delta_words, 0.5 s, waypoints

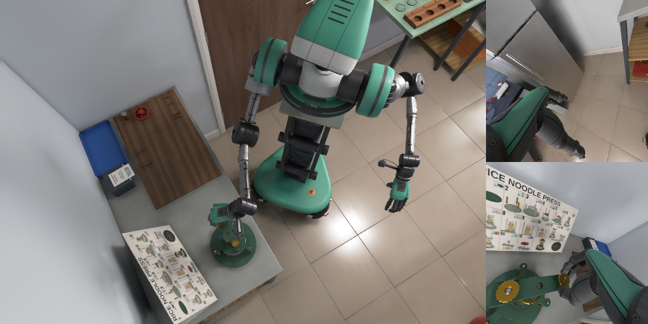R -159 1330 295, -1 100 0, -100 -1 3, 19, tips 14 29 124, 24 63 125, 6 63 125, -10 43 56, -22 42 51. L 582 1489 437, 0 100 2, 17 -1 98, 96, tips 15 12 123, 21 -101 126, 4 -106 126, -13 -107 122, -28 -104 102. Base. Camera 1609, -5 92 39, 100 5 0

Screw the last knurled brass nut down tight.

R left 1 up 2 near 2 ccw 37 open 7t500496500i500504500m500504500r500499500l501500500 L right 0t500500500i500496499m500500500l500500500 B500500500
